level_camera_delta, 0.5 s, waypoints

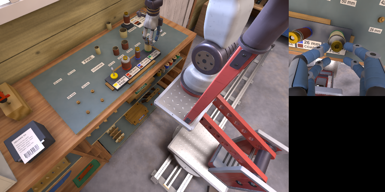R 44 506 653, 0 100 0, 49 0 87, 29, tips 18 -23 147, 18 23 147, -18 22 147, -18 -22 147. Base. Camera 1444, 1 87 49, 100 -1 0

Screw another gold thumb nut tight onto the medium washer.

R499500520500369500499t500500500i500499499m500500500r500500500 B500500500
